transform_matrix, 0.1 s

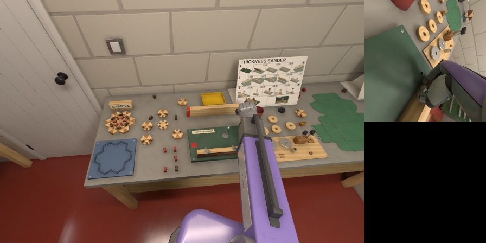R 553 11 45, -48 9 -87, 35 -89 -28, 7, tips 15 30 121, 16 68 123, 6 36 86, -9 31 78, -18 32 70. Base. Camera 26 196 829, 57 20 -80, 33 -94 0
matrix: 0.803 0.354 -0.478 0.553 0.445 -0.892 0.087 0.011 -0.396 -0.282 -0.874 0.045; gripper: 0.007; thumb: 0.015 0.030 0.121; index: 0.016 0.068 0.123; middle: 0.006 0.036 0.086; ring: -0.009 0.031 0.078; little: -0.018 0.032 0.070
base: 0.000 0.000 0.000

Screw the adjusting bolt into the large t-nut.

matrix: 0.767 0.310 -0.561 0.552 0.523 -0.809 0.269 0.010 -0.370 -0.500 -0.783 0.045; gripper: 0.011; thumb: 0.015 0.026 0.122; index: 0.015 0.068 0.123; middle: 0.006 0.037 0.087; ring: -0.009 0.031 0.077; little: -0.018 0.032 0.071
